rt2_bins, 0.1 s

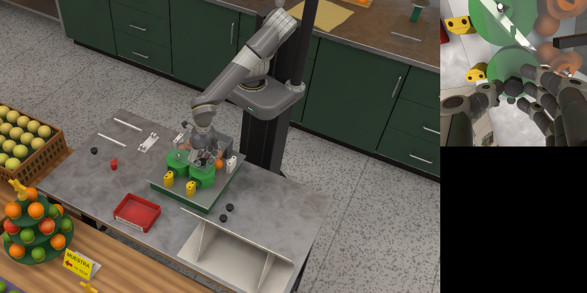R 495 127 202, 0 0 -100, -100 -6 0, 29, tips 0 -27 176, 30 18 177, 0 25 179, -30 17 177. Base. Camera 1384 1008 1572, -52 -46 -72, -69 72 4

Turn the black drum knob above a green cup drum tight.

0 128 128 130 128 128 167 196 128 127 128 128 129 128 128 130 128 128 129 128 128 128 128
